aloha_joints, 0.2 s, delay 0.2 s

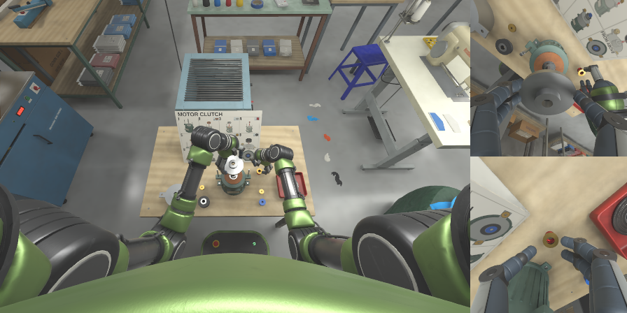R joints -5 -1 87 33 -62 121, 492 -129 812, 0 0 -100, -57 -82 0, 37, tips 0 -28 145, 12 27 147, -12 27 147. L joints -21 -1 116 24 -82 161, 434 12 988, -13 -11 -98, 66 -75 0, 74, tips 0 46 145, 12 -44 146, -12 -47 147. Torso joints 729. Base. Head 0 63. Camera 97 0 1714, 45 0 -89, 0 -100 0
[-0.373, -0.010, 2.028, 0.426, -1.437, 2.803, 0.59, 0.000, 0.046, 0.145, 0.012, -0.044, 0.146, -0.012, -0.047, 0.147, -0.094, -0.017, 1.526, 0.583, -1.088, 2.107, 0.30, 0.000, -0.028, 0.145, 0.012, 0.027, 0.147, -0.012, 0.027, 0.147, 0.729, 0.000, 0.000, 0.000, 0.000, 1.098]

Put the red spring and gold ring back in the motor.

[-0.368, -0.016, 1.999, 0.437, -1.411, 2.788, 0.47, 0.000, 0.019, 0.141, 0.012, -0.025, 0.145, -0.012, -0.025, 0.144, -0.094, -0.017, 1.527, 0.583, -1.088, 2.107, 0.30, 0.000, -0.028, 0.145, 0.012, 0.027, 0.147, -0.012, 0.027, 0.147, 0.729, 0.000, 0.000, 0.000, 0.000, 1.098]
